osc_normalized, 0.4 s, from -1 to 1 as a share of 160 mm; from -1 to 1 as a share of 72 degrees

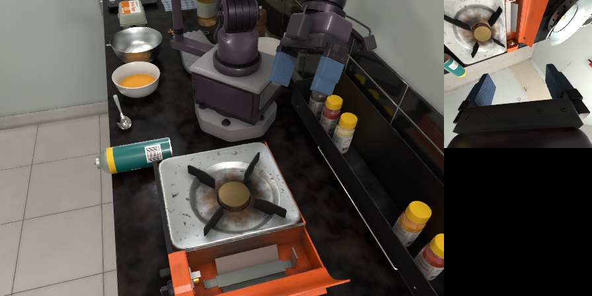R 251 248 1268, 63 4 -77, 44 81 39, 94. Camera 730 381 1603, -60 -35 -71, -51 86 0

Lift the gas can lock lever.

[0.305, -0.168, -0.191, 0.265, 0.176, -0.044, -1.00]
